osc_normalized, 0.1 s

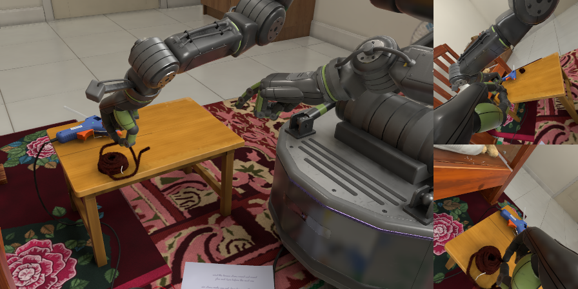R 536 -252 294, 1 -1 -100, 26 -97 1, 0, tips 18 34 107, 19 50 108, 7 45 63, -10 43 56, -22 42 51. L 323 -62 371, 19 -29 -94, -49 80 -35, 0, tips 33 -78 95, 28 -110 121, 5 -40 64, -10 -37 59, -22 -37 55. Camera 727 420 711, -45 -72 -52, -85 52 2

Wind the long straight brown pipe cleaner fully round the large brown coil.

[0.002, -0.006, -0.004, 0.000, 0.000, 0.000, 1.00, 0.000, 0.000, 0.000, 0.000, 0.000, 0.000, 0.000, 0.000, 0.000, 0.000, 0.000, 0.000, 0.000, 0.000, 0.000, 0.000, 0.000, 0.000, 0.000, 0.000, 0.000, 1.00, 0.000, 0.000, 0.000, 0.000, 0.000, 0.000, 0.000, 0.000, 0.000, 0.000, 0.000, 0.000, 0.000, 0.000, 0.000]
